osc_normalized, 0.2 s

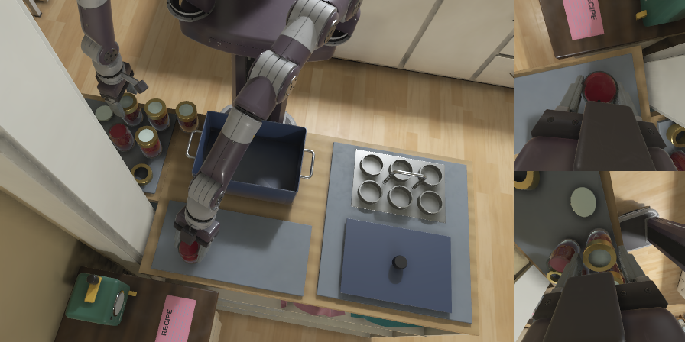R 317 -330 103, 0 0 -100, -99 13 0, 69. L 679 -60 72, 41 -16 -90, -37 -93 0, 57. Base. Camera 869 96 1080, -39 -3 -92, -18 98 4

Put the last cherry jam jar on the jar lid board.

[-0.002, -0.001, 0.041, -0.001, 0.002, 0.718, -0.46, -0.187, -0.167, 0.138, 0.004, 0.001, -0.094, -0.02, 0.000, 0.000, 0.000]
